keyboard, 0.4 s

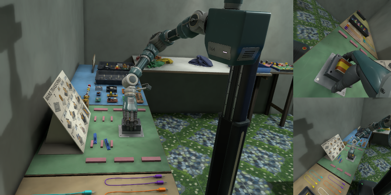R -34 597 1189, 0 100 0, 14 0 -99, 96, tips 15 -12 123, 22 106 124, 4 106 125, -13 107 121, -28 105 102. Base. Camera 644, 2 35 93, 100 -7 0

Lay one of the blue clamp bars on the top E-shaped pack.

> d1 r40
